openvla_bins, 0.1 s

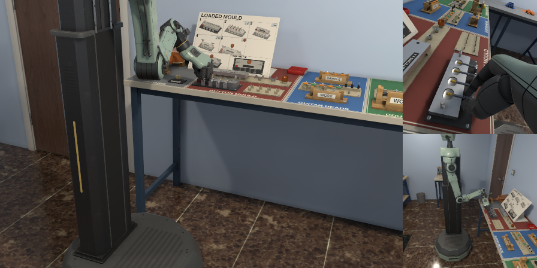R 11 -245 1887, 11 74 66, 85 28 -46, 1, tips 19 43 148, 21 72 150, 8 54 76, -13 50 68. Base. Camera 555, 2 -92 -40

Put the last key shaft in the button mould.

128 128 128 128 128 128 11 128 127 128 128 128 128 128 128 129 128 127 130 128 128 128
